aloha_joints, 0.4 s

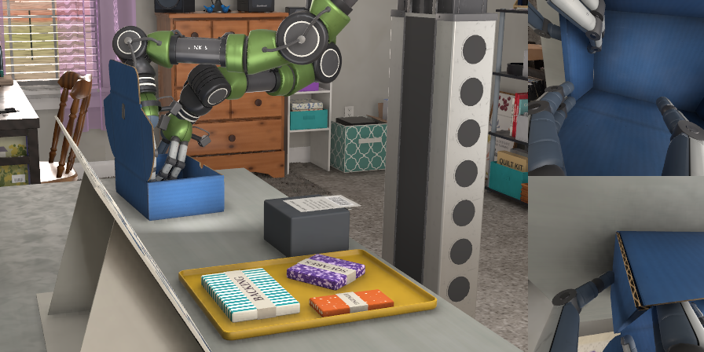R joints -20 -4 96 -40 -78 -66, 520 -131 23, 42 17 -89, -19 98 10, 3, tips 0 -8 141, 12 13 145, -12 10 144. L joints -30 34 59 -23 -106 -60, 586 -51 81, 1 -23 -97, -6 97 -23, 115, tips 0 67 146, 12 -66 147, -12 -65 147. Torso joints 670. Base. Camera 1028 1551 454, -40 -88 -24, -91 41 1
[-0.518, 0.585, 1.023, -0.400, -1.855, -1.053, 0.91, 0.000, 0.067, 0.146, 0.012, -0.066, 0.147, -0.012, -0.065, 0.147, -0.353, -0.074, 1.681, -0.689, -1.356, -1.154, 0.02, 0.000, -0.008, 0.141, 0.012, 0.013, 0.145, -0.012, 0.010, 0.144, 0.670, 0.000, 0.000, 0.000]

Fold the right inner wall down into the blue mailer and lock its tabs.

[-0.521, 0.486, 1.262, -0.432, -1.900, -1.147, 0.91, 0.000, 0.067, 0.145, 0.012, -0.065, 0.147, -0.012, -0.065, 0.147, -0.355, -0.076, 1.713, -0.687, -1.381, -1.173, 0.06, 0.000, -0.011, 0.141, 0.012, 0.016, 0.145, -0.012, 0.013, 0.144, 0.670, 0.000, 0.000, 0.000]
